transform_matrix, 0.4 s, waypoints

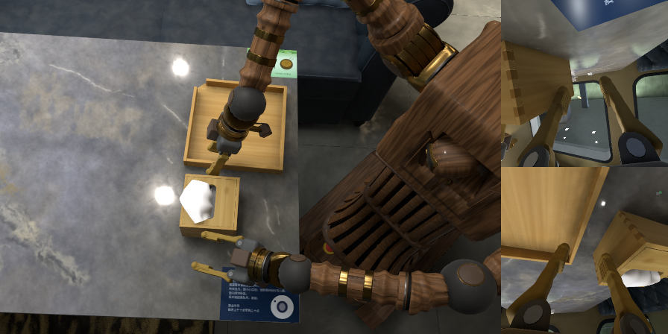R 465 -392 69, 33 -10 -94, 68 72 16, 50. L 623 -243 67, 43 -80 -41, 85 51 -10, 50. Camera 743 -56 1024, -31 -25 -92, -73 68 6
right matrix: -0.658 0.676 0.333 0.465 0.688 0.719 -0.099 -0.392 -0.306 0.164 -0.938 0.069; gripper: 0.050
left matrix: -0.293 0.852 0.434 0.623 0.302 0.514 -0.803 -0.243 -0.907 -0.104 -0.408 0.067; gripper: 0.050

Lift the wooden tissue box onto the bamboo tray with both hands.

right matrix: -0.658 0.674 0.335 0.474 0.687 0.720 -0.098 -0.383 -0.307 0.166 -0.937 0.075
left matrix: -0.292 0.851 0.435 0.614 0.303 0.514 -0.802 -0.252 -0.907 -0.103 -0.408 0.072
